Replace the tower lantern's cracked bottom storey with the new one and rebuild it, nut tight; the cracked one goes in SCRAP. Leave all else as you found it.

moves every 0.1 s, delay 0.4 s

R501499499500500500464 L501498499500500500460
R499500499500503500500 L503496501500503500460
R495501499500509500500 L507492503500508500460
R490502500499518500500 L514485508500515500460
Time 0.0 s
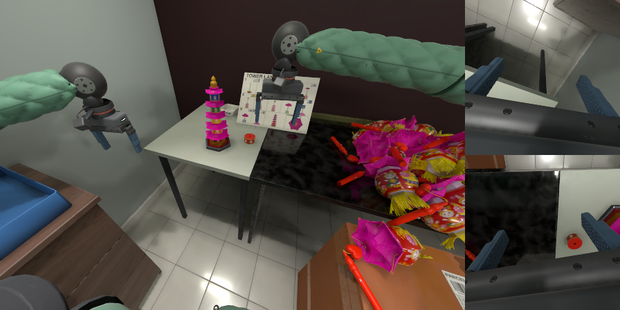C539 R537562371500600500401500514110e652525322 L406582357500600500401500514110e312546275

R486504500499526501500 L520479513500523500468
R482505500499532501500e485494511 L525474517500529500500
R480505501499534501500e483493512 L527472517501532500500
R478505501499536501500e484495512 L528470518501534500500
R478506500499537502500e483497512 L529470519500534500500
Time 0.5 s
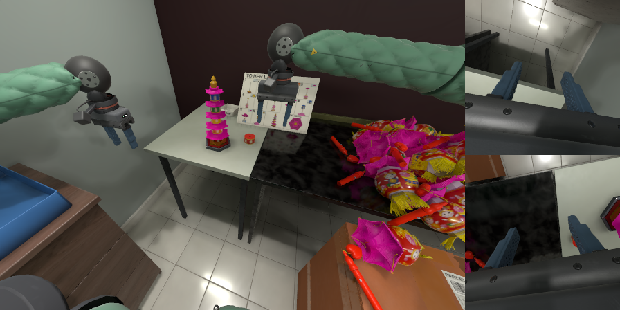C539 R532564372500600499408500539074e649524325 L412576361500600499407500536046e315540283

R480507500499536503500e486497510 L528470519500533500500e522471532
R480507501499536503500e486497509 L528470518501534500500e523473531
R480507501499536503500e486498509 L528471518501534500500e524476530
R479507501500536503500e487498509 L528471518500533500500e525478530
R479507501501537504500e487497508 L529470519500534500500e526479531
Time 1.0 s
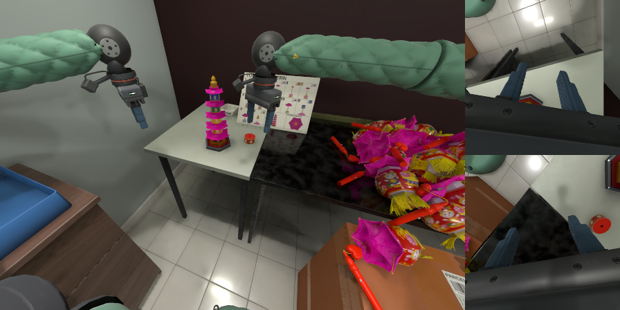C539 R520568372496600498453500588074e641520329 L426561371500600499446500584046e325524299

R480508502501536504500e488497507 L529470519500534499500e527482530
R480509502501536505500e488498507 L528472519501534499500e527484528
R480509503502536506500 L528474519501534500500e528486528
R480510504505535508500 L527476518501534500500e529488528
R480511505508533510500 L527478518501533500500e528491527
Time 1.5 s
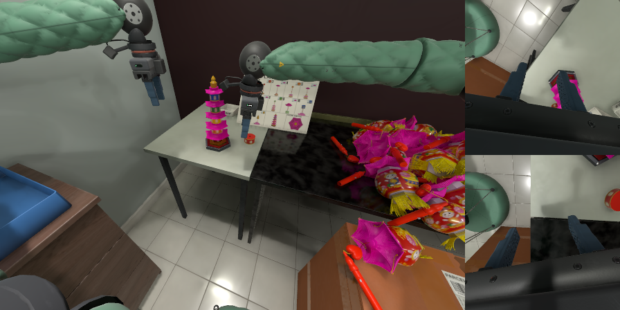C539 R509573374489599502520500598074e634516332 L441546382500600499508501600046e338512314

R479511507512532512500 L527480518500533500500e529493527
R480511509516530513500 L526482518500534500500e529494526
R481513511519528512500 L526485519501534500500e528497525
R482512512523526511500e480509515 L525487518501533500500e528499525
R483513513527524511500e474517520 L526489519501534500500e530500525
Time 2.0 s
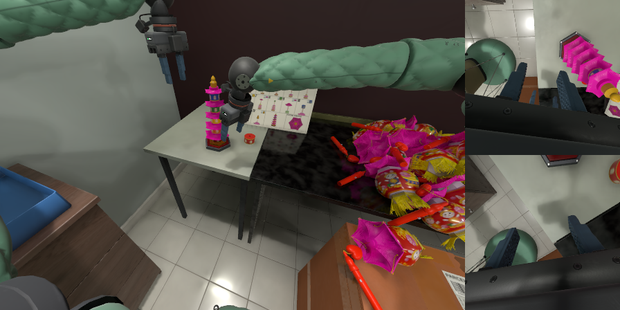C539 R497580377480595523576499566074e629513334 L456534393500600499567500575046e352505327

R485512513529520509500e469520522 L525492519500533500500e529502524
R486510512531519507500e458523526 L526492518500534500500e530503523
R487510511532519504500e448525528 L525492518501534500500e529504522
R488508510531518502500e440518526 L523493517501531500500e527504520
R488508508530518500500e428501521 L522493515501530500500e527504519
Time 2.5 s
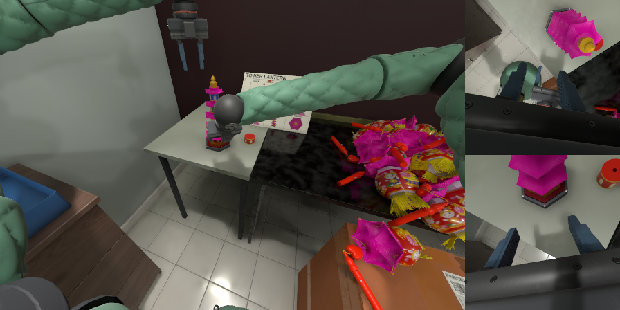C539 R487587384484570569597499523074e617516342 L469528405500600499598500519046e366502339

R491504505524514499500e432490513 L517495512500524500500e523505516
R494502502518510498500e445488506 L512495508500517500500e517505512
R498500501511507499500e464492503 L509496504501510500500
hold
hold
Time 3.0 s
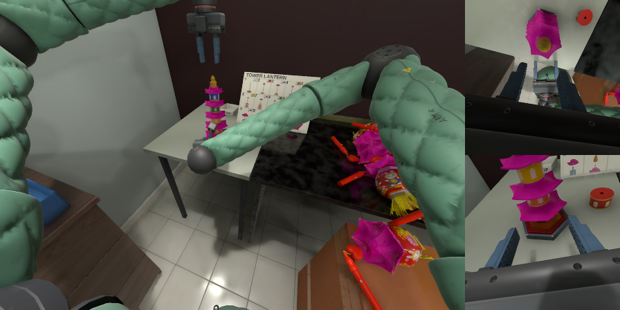C539 R480593389508524597600500491074e584519352 L481525414500600499593500462046e379503348

hold
L501499499
hold
L501498498
R501498498 L502497497
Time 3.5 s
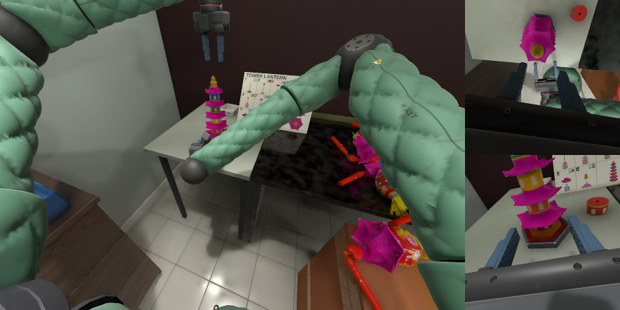C539 R479593390514514598599501486074e575516353 L483524416500600500589500454046e382503349

hold
hold
hold
L499506500
L497514502
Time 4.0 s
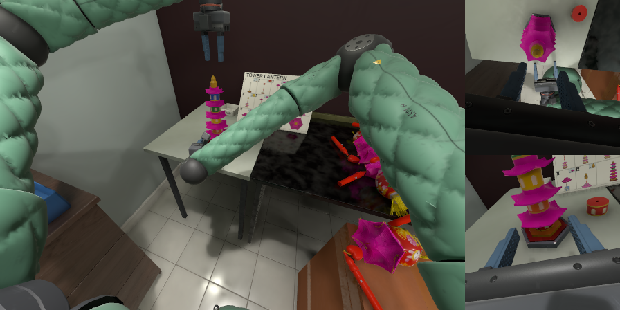C539 R479593390514514598599500485074e575516353 L483524415500600500589500454046e382503349

L496524504
L495531504e495518505
L496532502e495517504
R501498499 L499527500e497516505
L501521499e499514505
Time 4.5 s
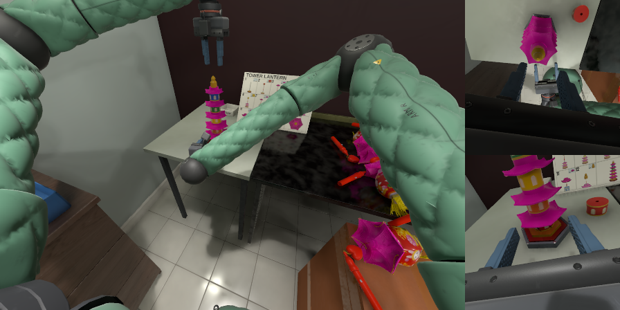C539 R479593390514514598599500485074e575516353 L482530417500600500589500454046e380506350

L501516499
L501508498
L501501498
hold
hold
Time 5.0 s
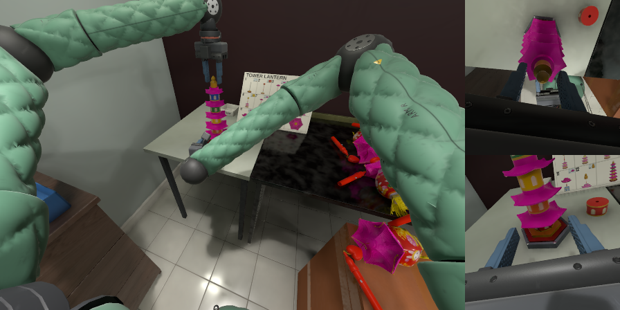C539 R479593390514514598599500485074e575516353 L481545418500600500589500454046e377512350

L501498499500500500460
L501498499500500500460
L501498499500500500460
L501498499500500500460
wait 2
L501498499500497500500
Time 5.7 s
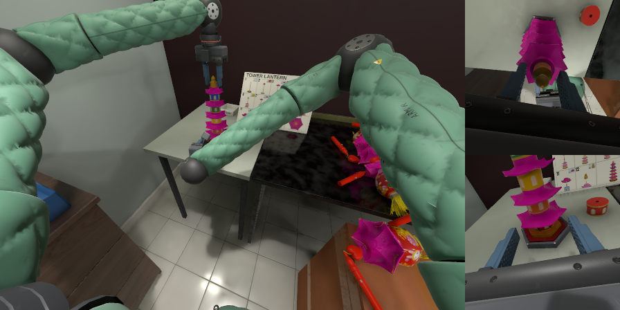C539 R479593390514514598599500485074e575516353 L481546418500600500589500454029e377513350

L501498499500479500500
L500498499500459500500e503495500
L501498498500450500500
L501498498500449500500e504492499
L501498499500450500500
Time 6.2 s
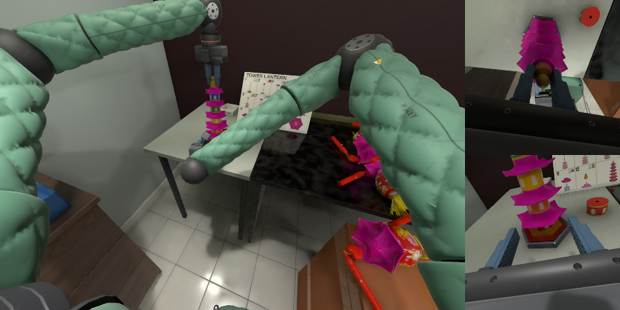C539 R479593390514514598599500485074e575516353 L481546418500600500594500467025e377513350

L500498499500449500500e504493499
L501498499500449500500
L501498499500449500500e504492499
L501498499500449500500
L500498499500449500500e505491499
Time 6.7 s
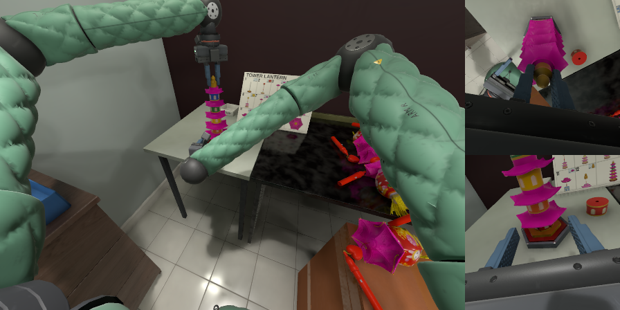C539 R479593390514514598599500485074e575516353 L481546418500600500581500558025e377506348

L501498499500449500500
L501498499500449500500e507490499
L501498498500449500500
L500498498500449500500e507490499
L500498499499449500500e508488498
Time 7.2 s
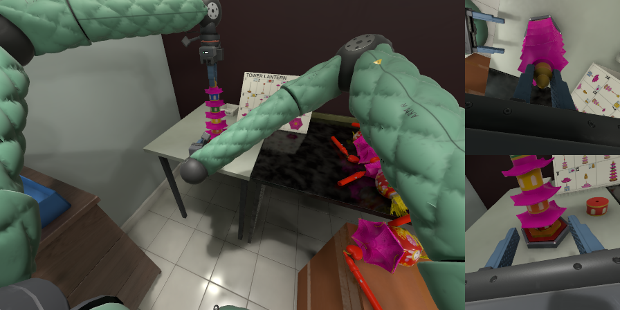C539 R479593390514514598599500485074e575516353 L481546418500600500498500600025e377500345

L501498499499449500500
L501498498500448500500e508490499
L501498498500449500500
L501498498500450500500e509489498
L501498499500449500500
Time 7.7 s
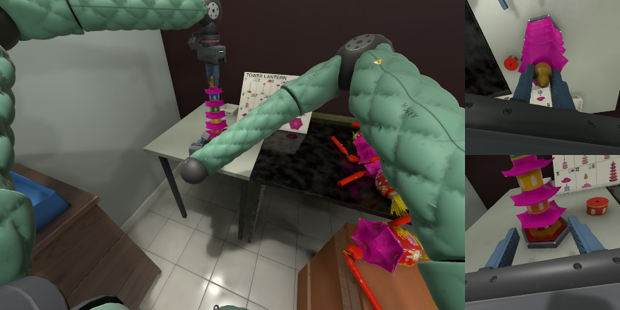C539 R479593390514514598599500485074e575516353 L481546418500600500417500555025e379492342

L501498499500449500500e510488498
L501498499500449500500e511486497
L501498498500450500500e511486497
L501498498500449500500
L500498498500448500500e513486496
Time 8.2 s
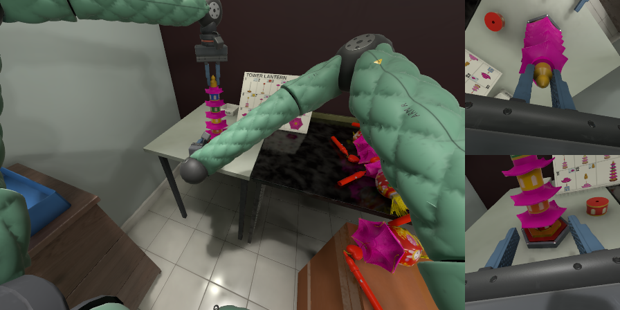C539 R479593390514514598599500485074e575516353 L481546418500600500408500462025e382484338

L500498499500449500500
L501498498500449500500e516485496
L501498499500453500500
L501498499500470500500
hold
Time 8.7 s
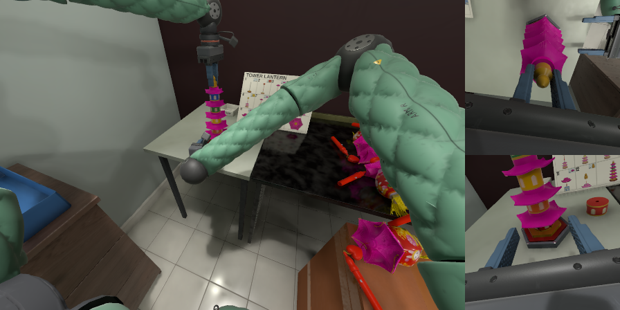C539 R479593390514514598599500485074e575516353 L481546418500600500479500402025e387474334

hold
hold
hold
hold
L501498498
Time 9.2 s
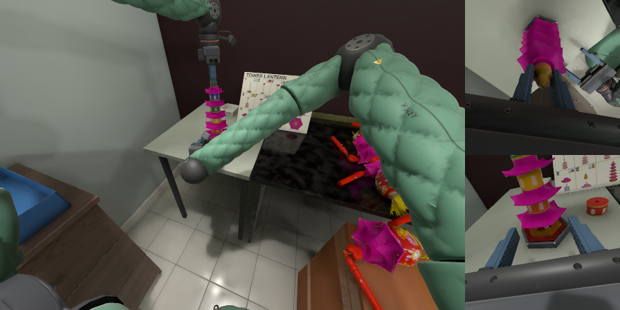C539 R479593390514514598599500485074e575516353 L481545418500600499524499403025e390469331

L502498498
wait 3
L501498498500500500512
hold
hold
L501498499
hold
hold
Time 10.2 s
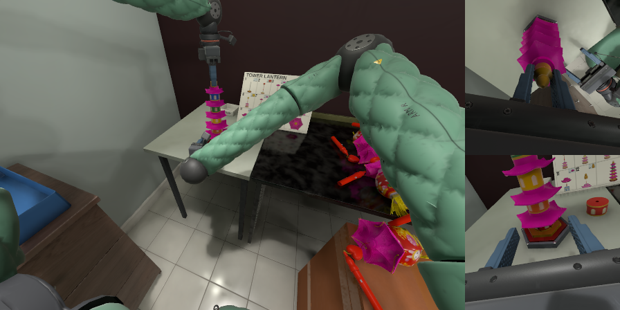C539 R479593390514514598599500485074e575516353 L481545418500600500524500403025e390469331

L501498498500511500500e496517513
L501498498500531500500
L500499500501545500500
L500499499501551500500
L501499498500552501500e495525516
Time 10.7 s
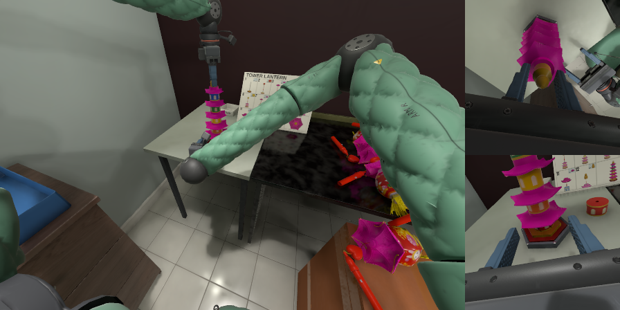C539 R479593390514514598599500485074e575516353 L481545418500600500517500401037e388471332

L502498499500552501500
L502498499500552500500e497521514
L501499498500552500500
L500499498500551500500e498520512
L500499499500553500500
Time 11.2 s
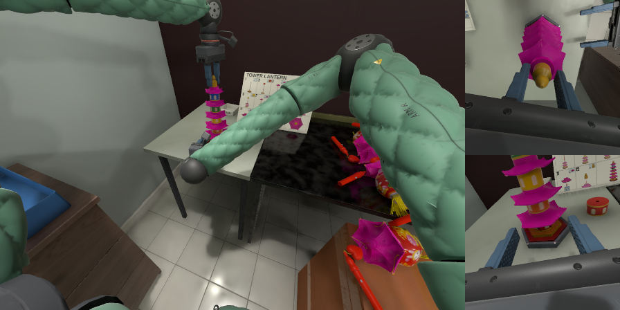C539 R479593390514514598599500485074e575516353 L481545418500600500431500428037e383484338

L501498499500552500500e500519511
L502499499500551500500
L502498499501552500500e501517510
L501499499501551500500
L500498498500552501500e501515509
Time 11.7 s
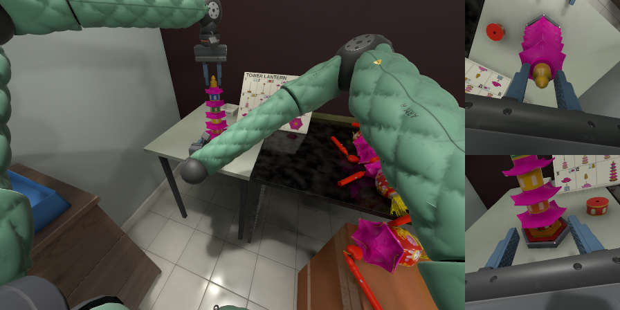C539 R479593390514514598599500485074e575516353 L481546418500600500402500519037e379493342

L500499498500551501500e503508507
L502498498500551500500e503508506
L502498498500551500500
L501498499500552500500e502517509
L500499500501552500500
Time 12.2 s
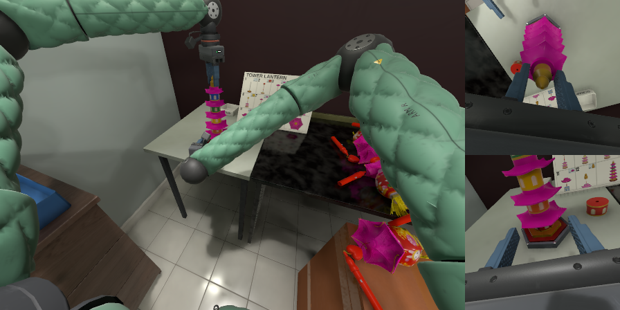C539 R479593390514514598599500485074e575516353 L481546418500600500461500592037e378499345

L501498499501551500500e502514508
L501499498500552500500
L501498498500553500500e503514508
L501499499500553501500
L501498499501544500500e503512507
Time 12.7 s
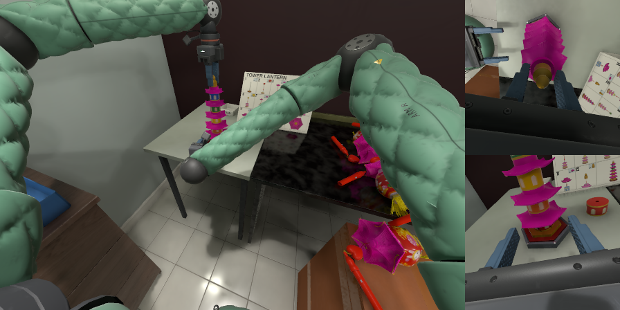C539 R479593390514514598599500485074e575516353 L481545418501600500555500584037e377505347

L501499498500523500500
hold
hold
L501498499501500500463
hold
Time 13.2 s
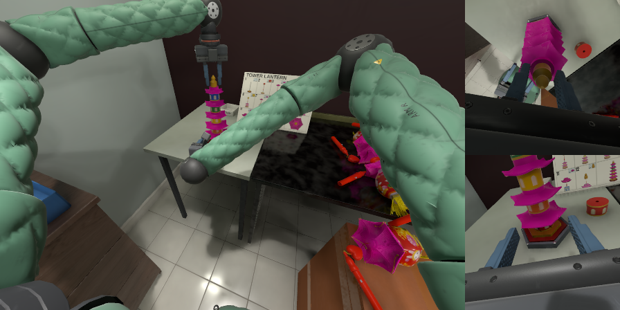C539 R479593390514514598599500485074e575516353 L481546418500600499598500518037e377509349

hold
hold
hold
hold
L501498499500498500500
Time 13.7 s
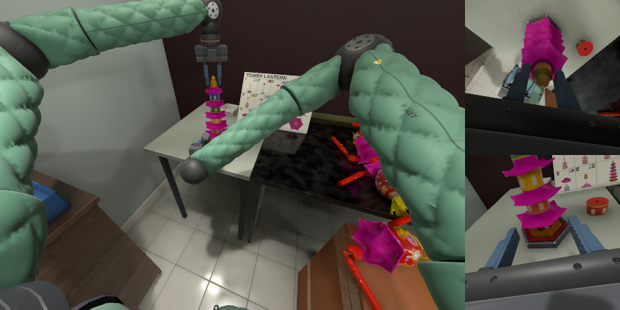C539 R479593390514514598599500485074e575516353 L481546418500600500598500517025e377509349

L501498499500481500500
L501498499500460500500e504497501
L501498499500450500500e504492499
L501498498500448500500
L501498498500447500500e504492499
L501498499500446500500
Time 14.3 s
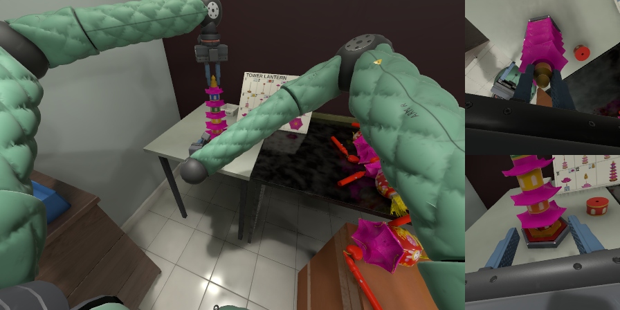C539 R479593390514514598599500485074e575516353 L481545418500600500589500546025e377508349

L501498499500447500500e506491499
L501498499500446500500e506489498
L501498498500447500500
L501498498500446500500e505491498
L500499499500447500500e506489497
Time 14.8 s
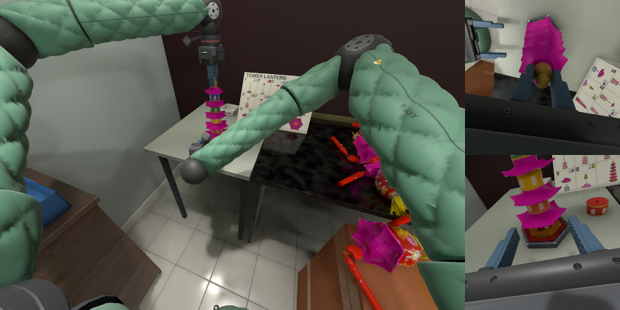C539 R479593390514514598599500485074e575516353 L481546418500600500508500600025e377501346

L500499499500446500500
L501499499500446500500e507490498
L501499498500447500500e508487497
L501499498500447500500
L501499498500446499500e509488498
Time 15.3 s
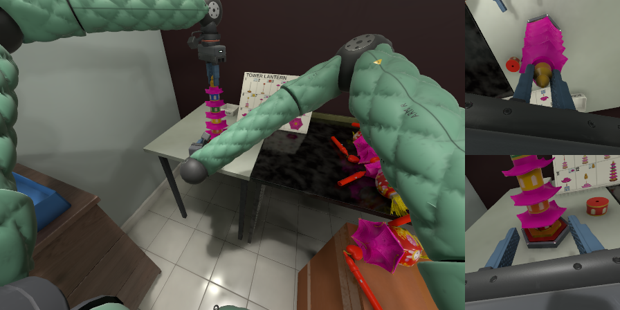C539 R479593390514514598599500485074e575516353 L481545418500600501419499559025e379494343

L501499499500446499500
L501499498500446500500e511487497
L501499499500448500500
L501499498500448500500e512486497
L501499498500446500500
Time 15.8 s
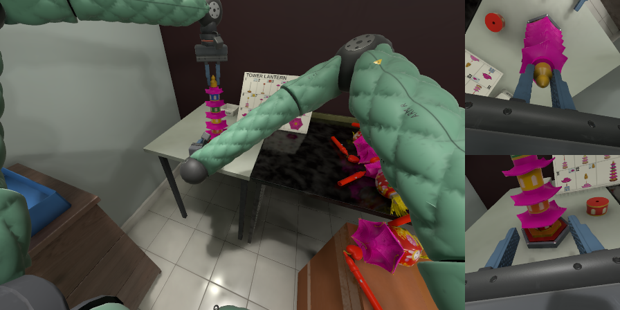C539 R479593390514514598599500485074e575516353 L481545418500600500408500462025e382485339

L501499498500447500500e514485496
L501499499500446500500
L501499499500448500500e517484496
L501499499500466500500
L501499498500487500500
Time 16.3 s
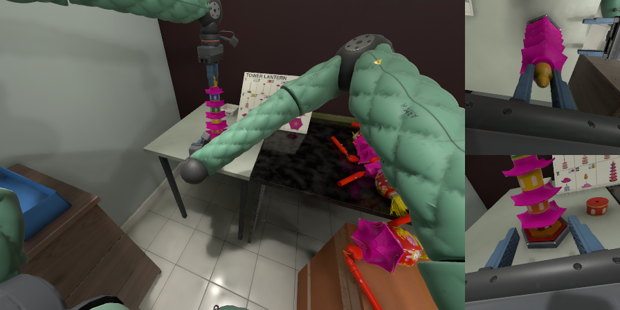C539 R479593390514514598599500485074e575516353 L481545418500600500482500402025e387475334

hold
L501499499500500500500
L501499499500500501512
hold
hold
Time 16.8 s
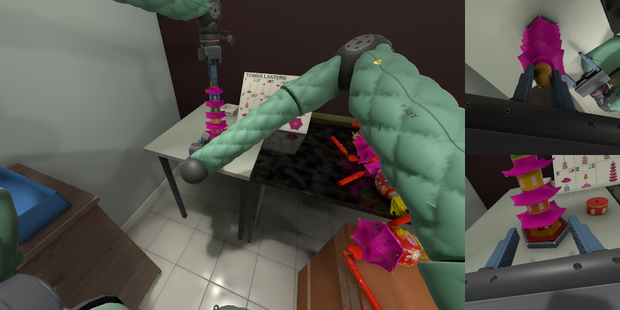C539 R479593390514514598599500485074e575516353 L481545418500600500534500406025e390469331

hold
L501497498500502500500
L501497498500519500500
L501498498500540500500e494520514
L500499499500550500500
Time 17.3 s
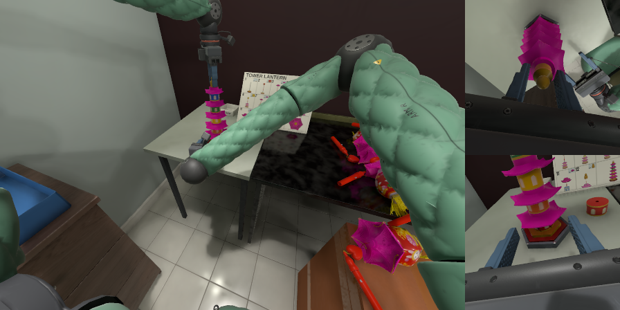C539 R479593390514514598599500485074e575516353 L481546418500600500534500406037e390469331

L501499499500552500500e493524516
L501499499500554500500
L501498499500554500500e495523515
L501498499500553500500
L501498498500554500500e496522513
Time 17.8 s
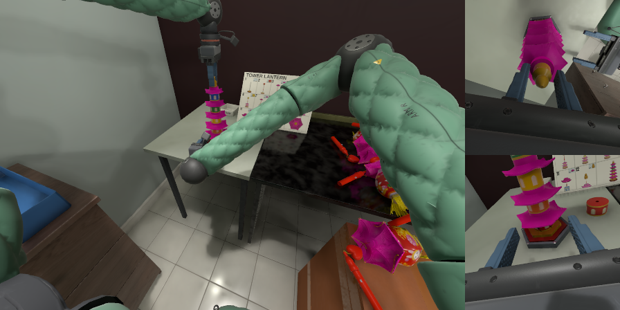C539 R479593390514515598599500485074e575516353 L481545418500600500466500406037e386477335

L501500498500554500500
L501499499500553500500e498521513
L501499499500553500500
L501498499500554500500e500518511
L501499499501554500500
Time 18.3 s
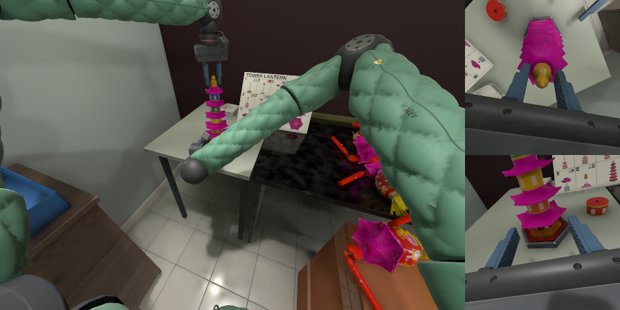C539 R479593390514514598599500485074e575516353 L481545418500600500402500480037e381487340

L501498498501554500500e501518511
L501498498500554500500
L501498499500553500500e502518511
L501499499500553500500
L501498498501554501500e502516509
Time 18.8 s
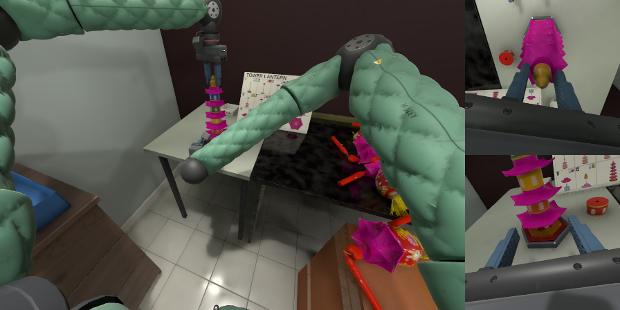C539 R479593390514514598599500485074e575516353 L481545418500600500432500573037e378495343

L501499499501554500500
L501498499500553500500e503515509
L501499498500553501500
L502498498501553500500e503514508
L501499499500553500500
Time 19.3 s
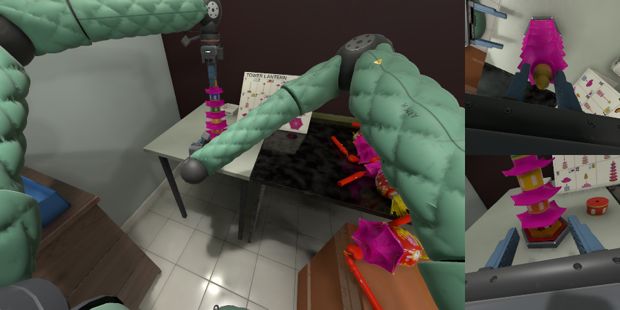C539 R479593390514514598599500485074e575516353 L481545418501600500526500596037e377503347

L500498499500552500500e503514508
L501499499500535500500
L501498498501514500500
hold
hold
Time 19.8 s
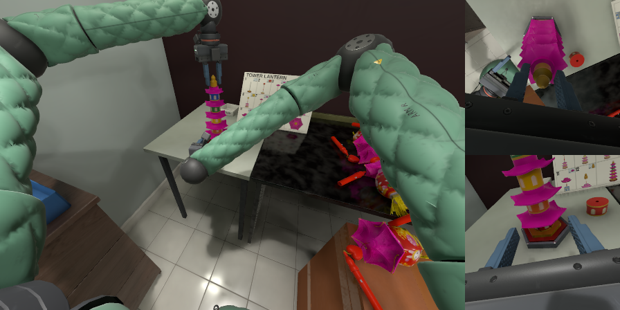C539 R479593390514514598599500485074e575516353 L481545418500600499596500529037e377509349

L501499499500499500463
hold
hold
hold
hold
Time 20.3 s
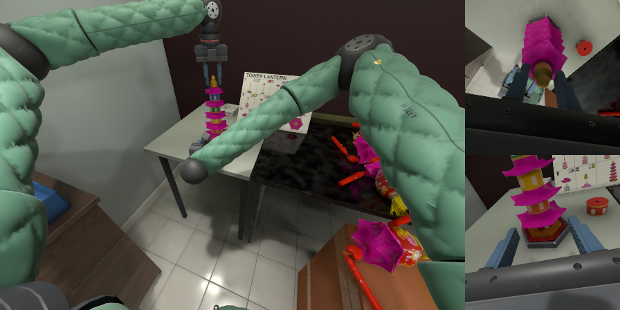C539 R479593390514514598599500485074e575516353 L481546418500600500598500518037e376510349

hold
L501498499500499500500
L501498499500482500500
L501498498500460500500e505494500
L501498498500450500500
L501498499499446500500e505491499
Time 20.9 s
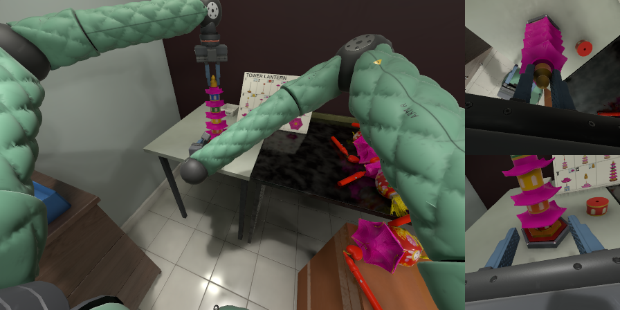C539 R479593390514514598599500485074e575516353 L481546418501600500598499518025e377510349

L501498499499446500500
L500498498500446500500e505491499
L500498498499447500500
L501498499499447500500e507491500
L501498499499447500500
